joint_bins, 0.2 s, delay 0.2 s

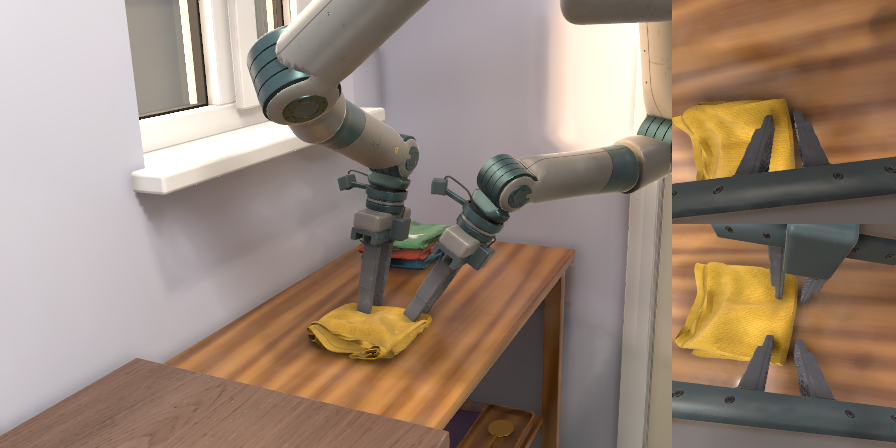R joints -8 18 -51 111 -18 -67 60, 378 -52 803, 53 12 -84, 0 -99 -14, 31. L joints 56 0 -112 80 -130 74 -84, 469 -54 800, 14 13 -98, 0 -99 -13, 30. Torso joints 943. Base. Camera -99 1024 1285, 48 -83 -27, -87 -49 -5

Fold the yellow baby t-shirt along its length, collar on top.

128 127 128 127 127 128 128 47 128 129 128 129 128 129 128 48 128 128 128 128
